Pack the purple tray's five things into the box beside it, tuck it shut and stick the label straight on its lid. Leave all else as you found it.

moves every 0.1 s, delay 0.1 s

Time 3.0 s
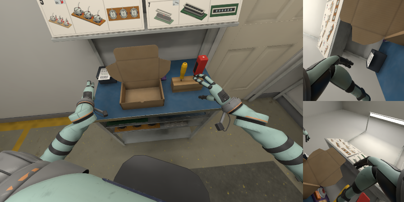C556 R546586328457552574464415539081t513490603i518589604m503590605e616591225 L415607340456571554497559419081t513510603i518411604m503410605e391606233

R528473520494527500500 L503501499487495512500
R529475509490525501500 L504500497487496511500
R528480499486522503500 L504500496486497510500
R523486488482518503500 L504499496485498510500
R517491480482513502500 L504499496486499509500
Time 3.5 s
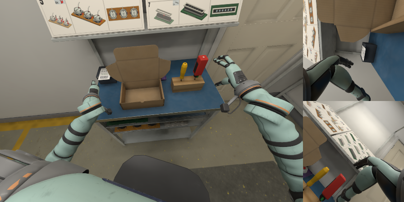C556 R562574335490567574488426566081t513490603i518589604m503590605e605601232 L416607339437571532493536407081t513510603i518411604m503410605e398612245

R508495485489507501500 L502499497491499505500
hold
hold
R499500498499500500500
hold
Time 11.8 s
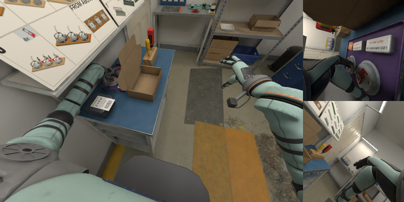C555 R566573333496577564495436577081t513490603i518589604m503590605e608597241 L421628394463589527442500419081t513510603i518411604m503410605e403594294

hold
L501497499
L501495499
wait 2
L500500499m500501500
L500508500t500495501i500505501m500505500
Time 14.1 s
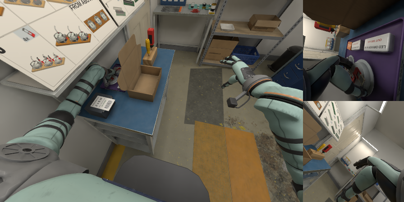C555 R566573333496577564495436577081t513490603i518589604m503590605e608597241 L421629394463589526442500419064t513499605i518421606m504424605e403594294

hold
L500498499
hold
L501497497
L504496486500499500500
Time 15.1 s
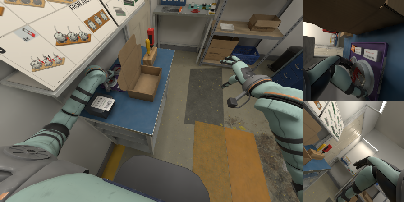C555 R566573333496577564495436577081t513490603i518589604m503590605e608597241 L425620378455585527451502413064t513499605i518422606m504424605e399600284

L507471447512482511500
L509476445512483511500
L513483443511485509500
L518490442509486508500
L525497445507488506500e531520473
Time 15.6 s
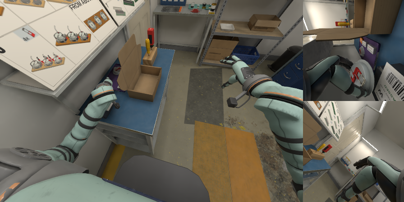C555 R566573334496577564495436577081t513490603i518589604m503590605e608597241 L430606345432567528479519404064t513499605i518422606m504424605e407613267

L533501451505491504500e533516478
L542502464502494501500e542514487
L549502479499497498500e550512497
L554501496496501495500e555507509
L555499512493504492500t502483500e555502519
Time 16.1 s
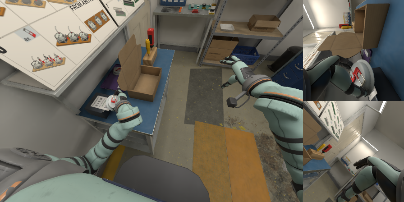C555 R567573334496577564495436577081t513490603i518589604m503590605e608597241 L452607327428565523490523403064t513499605i518422606m504424605e428622258

L549496528492506490500
L541495540491508489500
L532495548490509489500
L525497552491509489500e520481542
L519502554492508490500e501478548
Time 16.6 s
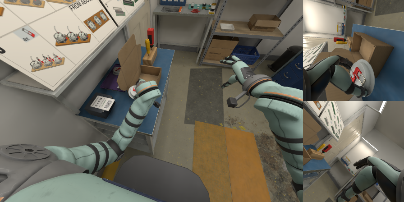C555 R566573334496577564495436577081t513490603i518589604m503590605e607597241 L474606344441579519482510402064t514500605i518422606m504424605e453618273

L514508553492507491500t499483500m500506500e484476551
L509520544494504492500e473478542
L504531531496502493500e474486526
L501539518e481496509
L500543508e488503498
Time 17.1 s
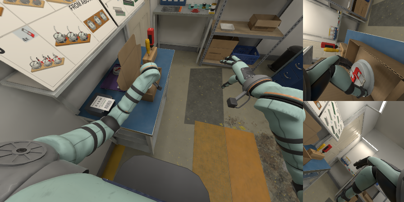C555 R566573333496577564495436577081t513490603i518589604m503590605e608597240 L483618369455589511474499403064t513499605i518422606m503424605e448607294

L499536503
L498526500
L498513499
L498504499500500499500
hold
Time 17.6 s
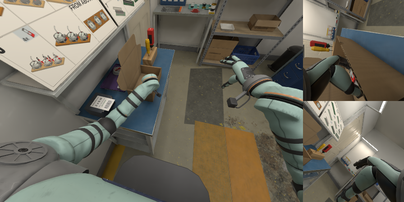C555 R566573333496577564495436577081t513490603i518589604m503590605e608597241 L483633371456589512473500404064t513499605i518422606m503424605e444609293

hold
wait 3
L499498500
hold
L499499499
L499499499
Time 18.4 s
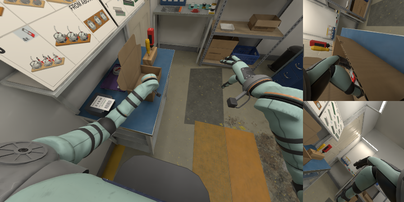C555 R566573333496577564495436577081t513490603i518589604m503590605e608597241 L483633371456589512473500404064t513499605i518422606m503424605e443609293

hold
Lt500491501i499506501m500503500
Lt499500500i500500501m500501500
Lt500501500i500499500m500499500
L499498499t500501500i500499500m500498500
Lt500502500i500498500m500497500
Lt500502500i500497500m500497500
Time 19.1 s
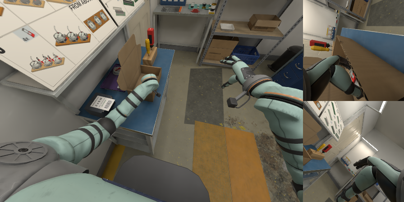C555 R566573333496577564495436577081t513490603i518589604m503590605e608597241 L483633371456589512473500404069t513502605i518420606m503422606e443609293

Lt500507499i500492499m500490500
Lt500507499m500490500
Lt500506499
hold
Li500499500
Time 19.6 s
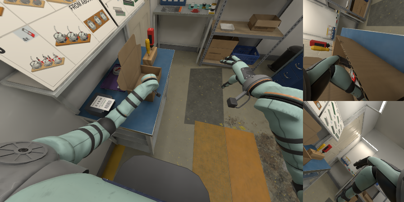C555 R566573333496577564495436577081t513490603i518589604m503590605e608597241 L483633371456589512473500404081t513511603i518411604m503411606e443609293

hold
L500498499
L500496499
L499489500
L499477500
L498465498500499499500
L497456495501497498500e507494508
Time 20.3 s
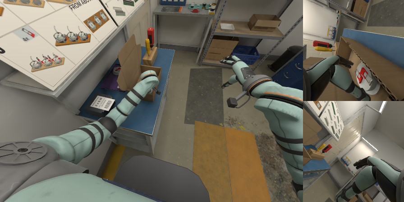C555 R566573333496577564495436577081t513490603i518589604m503590605e608597241 L483626371457589512473500404081t513511603i518411604m503411606e444608293

L494458488503493496500e502497504
L490468478506488493500e498505493
L485483464508485492500e490513482
L481495452509484492500e485521468
L478503445510484493500e486525456
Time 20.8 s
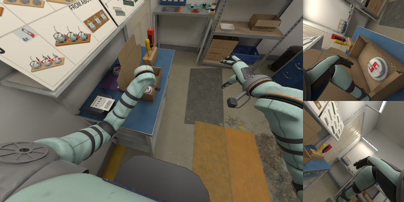C555 R566573333496577564495436577081t513490603i518589604m503590605e608597241 L478611358465593514493513401081t513511603i518411604m503411606e444610290

L476508444510484494500e486524449
L474509446511483494500e482519448
L472508450512482494500e478513448
L469504462513483494500
L467498478513483493500
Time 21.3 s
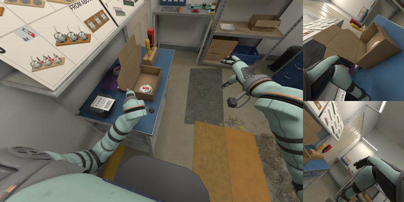C555 R566573334496577564495436577081t513490603i518589604m503590605e608597241 L466615333472593524522531408081t513511603i518411604m503411606e433622263

L464492495513484492500
L459486512513485491500
L454484523512488489500
L451485528510491489500e475493507
L449489530508493489500e471491508
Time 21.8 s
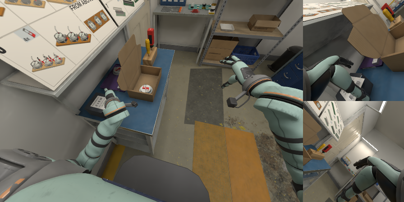C555 R566573334496577564495436577081t513490603i518589604m503590605e608597241 L445610334479589539552544427081t513511603i518411604m503411606e422621254

L449493531506495489500e469488507
L451498534503498488500e470486509
L456503539502499487500e474485514
L466506546501500486500e482486524
L479509553499501486500e492486534
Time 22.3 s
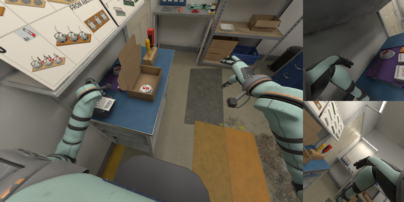C555 R567573334496577564495436577081t513490603i518589604m503590605e608597241 L417609356499589546568534436081t513511603i518411604m503411606e407615260

L491511556498500487500e501487541
L501511556499500488500e508487544
L508512557499500488500e514486545
L512511556499499489500e519483546
L515510555500497490500e523480546
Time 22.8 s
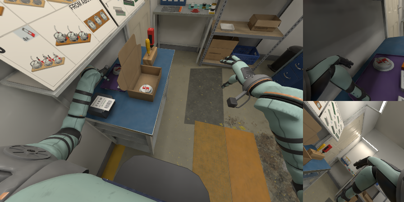C555 R566573334496577564495436577081t513490603i518589604m503590605e608597241 L416616387521588542574514435081t513511603i518411604m503411606e408607281

L517510555500496490500e526476546
L517510552501495490500e528472544
L517511548502494492500
L514513538502495495500
L510515524
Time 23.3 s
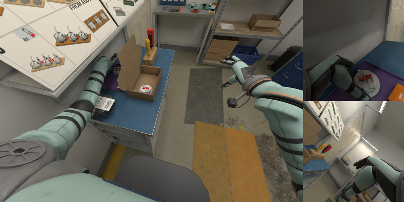C555 R566573333496577564495436577081t513490603i518589604m503590605e608597241 L425623416532584544581500441081t513511603i518411604m503411606e422593306

L505511511
L502503503
hold
L500498498
hold
L500503498t500495501i500505501m500505499
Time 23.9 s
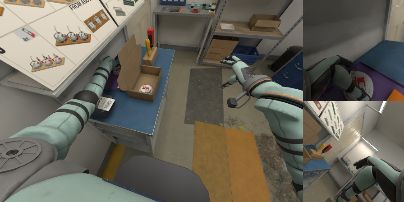C555 R566573333496577564495436577081t513490603i518589604m503590605e608597241 L427627421532583545582500442081t513511603i518411604m503411606e428586313

L501511498
L501513498t500495501i500505501m500504500
L500508499t500493500i500505500m500506500
L500503498i500505500m500506500
Lt499495500i500504500m500505500
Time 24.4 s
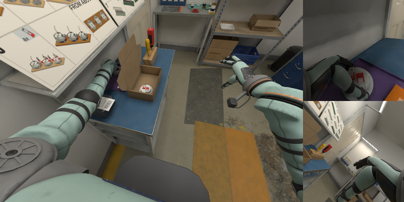C555 R566573333496577564495436577081t513490603i518589604m503590605e608597241 L427632421532583545582500442076t513505604i518417606m503416605e430585314

Lt499500500i500501500m500501500
Lt500492501i500503500m500502500
Lt501485501i500507501m500504500
Lt501480500i500510501m499507500
Lt501482500
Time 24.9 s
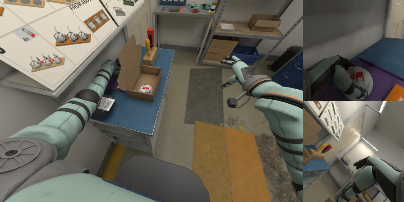C555 R566573333496577564495436577081t513490603i518589604m503590605e608597241 L427633421532583546582500442067t513500605i518421605m504419605e430585314

Li499512500m499508500
L499496499
L499491498m500508500
L500483498
L500474499
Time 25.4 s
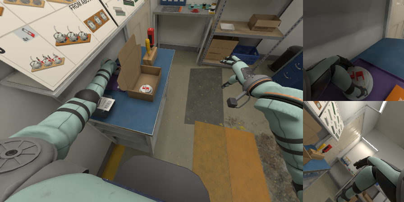C555 R566573333496577564495436577081t513490603i518589604m503590605e608597241 L427632421532583545582500442065t513498605i517422605m503420605e430585313

L500476498
L501487498
hold
hold
hold
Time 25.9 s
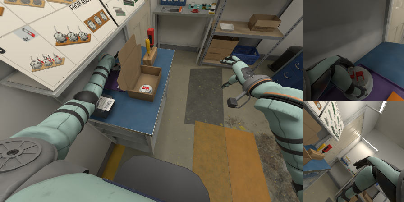C555 R566573333496577564495436577081t513490603i518589604m503590605e608597241 L427624421532583545582500442065t513498605i517422605m503420605e428586313

hold
L500497498
L500497497
hold
L501497498
hold
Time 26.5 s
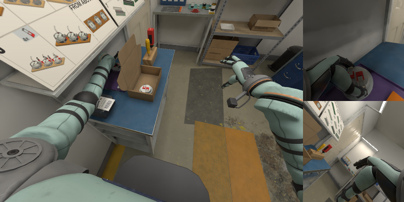C555 R566573333496577564495436577081t513490603i518589604m503590605e608597241 L427624421532583545582500442065t513498605i517422605m503420605e428586312

hold
L497496486
L493494472
L490493459e477533467
L488493450e476533459
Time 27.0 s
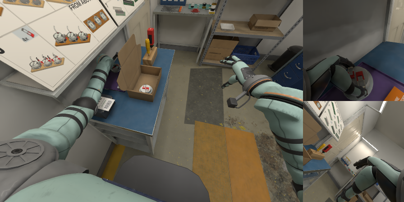C555 R566573333496577564495436577081t513490603i518589604m503590605e608597240 L426623415532583546582500442065t513498605i517422605m503420605e424593306

L489492444501500501500e481532456
L491490443501499502500e486528455
L494486442501497503500e492525457
L498482442502496504500e498521460
L502481443502495504500e504519463
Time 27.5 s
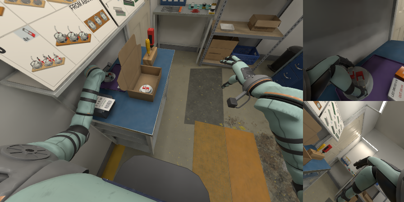C555 R566573333496577564495436577081t513490603i518589604m503590605e608597241 L421618386529583548583504445065t513498605i517422605m503420605e415610282

L506480444502495504500e510517466
L513481445502494505500e517516468
L519484446502493505500e523515470
L527490448502494505500e526513470
L535496452501494505500e518509472
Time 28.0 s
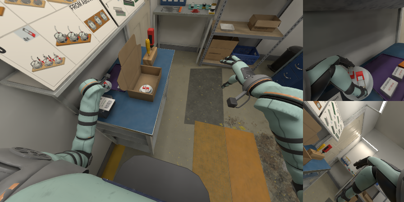C555 R567573334496577564495436577081t513490603i518589604m503590605e608597241 L424609358517582555587513453065t513498605i517422605m503420605e421620262

L541502457501495504500e509504478
L545506462501496503500e507502485
L549509469501498502500e515503492
L552508478t499483500i500511501e527504496
L551503491499502500500e535503506
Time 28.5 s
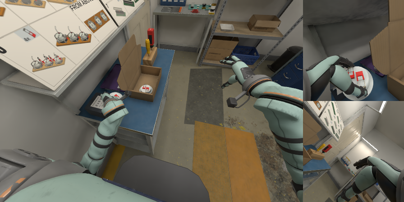C555 R567573334496577564495436577081t513490603i518589604m503590605e608597241 L448610334505581559590522462065t513498605i517422605m503420605e428623251

L548497505498504499500e536501516
L542492522497508496500e533497529
L535489536496510495500e526493539
L528490546496511494500e517489544
L523493552497512494500e506486547
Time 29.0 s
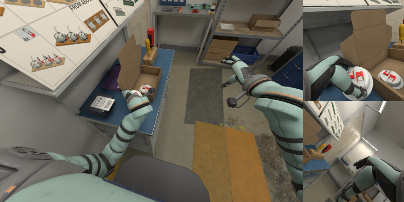C555 R566573334496577564495436577081t513490603i518589604m503590605e607597241 L473609341513583554587517453065t512499605i518422606m503420605e445622262

L518498555497512494500e488482553
L515502556497511494500e477477555
L512506556498510494500e482476546
L511510555498510494500t502483500e489476538
L511517551498509495500e491476533
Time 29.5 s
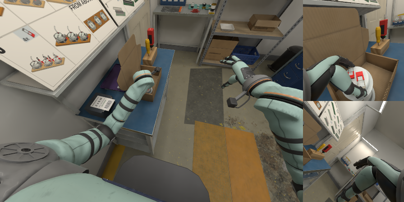C555 R566573333496577564495436577081t513490603i518589604m503590605e608597241 L484611370532584544576505436065t512499605i518422606m503420605e442611289

L509524545499507496500e493478527
L506531533e497484518
L503535521501502499500
L501530510
L499522503
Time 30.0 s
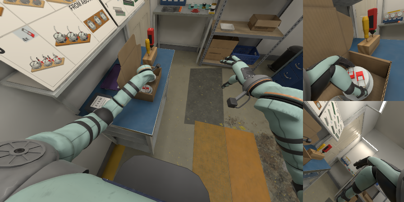C555 R566573333496577564495436577081t513490603i518589604m503590605e608597241 L490624391540584538570500428065t513499605i518422606m503421605e441602301

L498512500
hold
hold
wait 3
L499499500
hold
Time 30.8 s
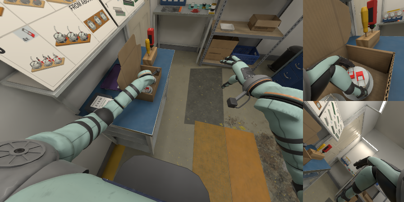C555 R566573333496577564495436577081t513490603i518589604m503590605e608597241 L490633393540583538569500428065t513499605i518422606m503421605e441602301

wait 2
Lt500491500i500505500m500503500
Lt500501500i500501500m500501500
Li500499500m500499500
Lt500501500i500498500m500498500
Lt500501500i500498500m500497500
Lt500502500i500497500m500497500
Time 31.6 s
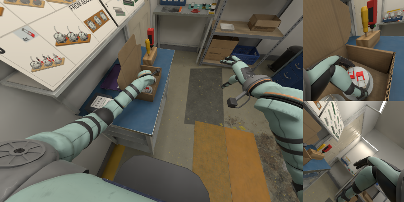C555 R566573333496577564495436577081t513490603i518589604m503590605e608597241 L490633393540583538569500428069t513501604i518421605m503419605e441602301

Lt500506500i500495500m500495500
Lt500505500m500497500
hold
hold
L499497499
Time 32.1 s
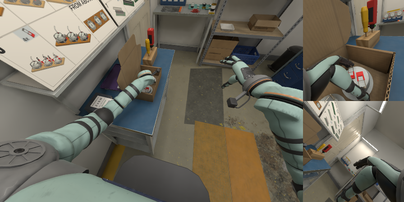C555 R566573333496577564495436577081t513490603i518589604m503590605e608597241 L490633393540583538569500428080t513507604i518415605m503414605e441602301

L499496499
L500488498
L500476497
L500464492500501500500
L500454484501503501500e496500500
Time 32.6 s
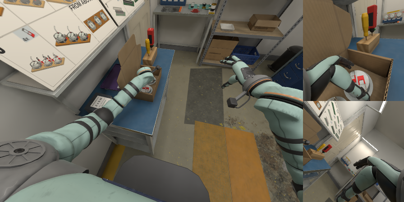C555 R566573333496577564495436577081t513490603i518589604m503590605e608597241 L490628393540583538569500428080t513507604i518415605m503414605e441602301

L500452476500508504500e492500500
L499457470498515507500
L499466466496520508500
L498475463493522507500
L495484462490522506500e490502497
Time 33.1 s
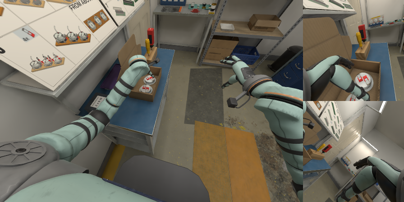C555 R566573333496577564495436577081t513490603i518589604m503590605e608597241 L490604377540588526549503413080t513507604i518415605m503414605e437603300

L494490461489522506500e491502496
L492497459489522504500e491505493
L491502458489522502500e487507489
L488506457492523502500e481509484
L484510456496524500500e474511476
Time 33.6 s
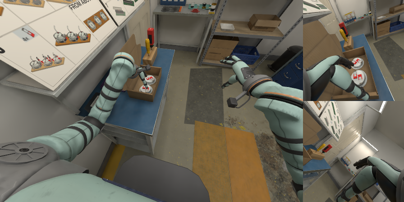C555 R566573333496577564495436577081t513490603i518589604m503590605e608597241 L485602354537593493509489401080t513507604i518415605m503414605e430606295

L481513457500524499500e471515466
L478514461506522498500e473517457
L477513467512520497500e476517449
L476511474516517497500e480514446
L475507479518515498500e485510446
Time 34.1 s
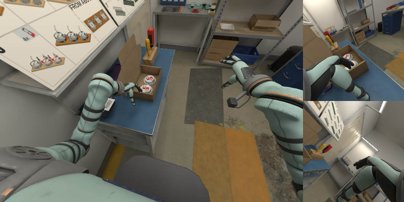C555 R566573333496577564495436577081t513490603i518589604m503590605e608597241 L476609335534593489472499404080t513507604i518415605m503414605e416614274

L475504483520513500500
L474501487521511501500
L472499490521510501500
L470496494521510502500
L469492497522510503500e489493469
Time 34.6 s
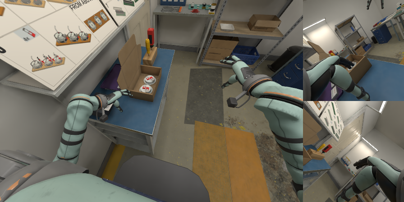C555 R566573334496577564495436577081t513490603i518589604m503590605e608597241 L461611328535592516450533420080t513507604i518415605m503414605e408617246

L468490500521510505500e490493477
L467490503520510507500
L468490509519510508500
L470492516518511510500
L474496525514513513500
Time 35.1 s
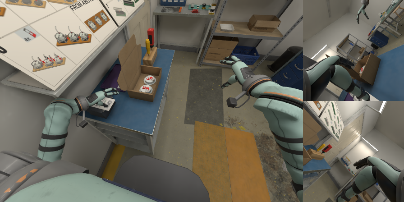C555 R567573334496577564495436577081t513490603i518589604m503590605e608597241 L442606331531583547429553453080t513507604i518415605m503414605e400612236

L482501535510514516500e483490542
L491508542505515517500e488489554
L500514546500516517500e491484562
L506517547497517517500e497480565
L509519546495517516500e505478566
